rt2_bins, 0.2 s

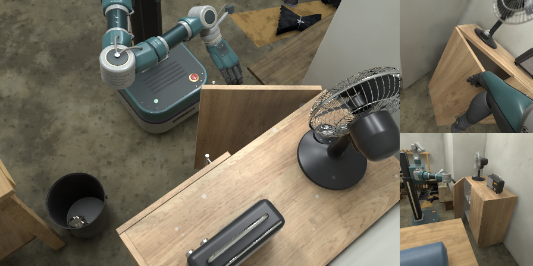R 433 -1 761, 5 5 -100, 99 9 5, 96, tips 15 -13 123, 21 106 124, 4 106 125, -13 107 122, -28 104 102. Camera 1000 -625 1973, -32 30 -90, 61 79 5

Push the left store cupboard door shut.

0 147 115 127 128 123 125 0 128 128 128 128 128 128 128 128 128 128 128 128 128 128 128
